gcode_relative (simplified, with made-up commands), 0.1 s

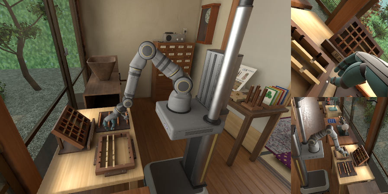R 484 -53 68, 8 -1 -100, 100 -2 8, 13, tips 13 26 105, 18 52 105, 3 52 105. Base. Camera 424 675 649, -20 -87 -45, -98 21 2

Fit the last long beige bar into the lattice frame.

G91 G1 X-3.0 Y-22.1 Z-0.1 A0.0 B-0.5 C0.0 S13.5
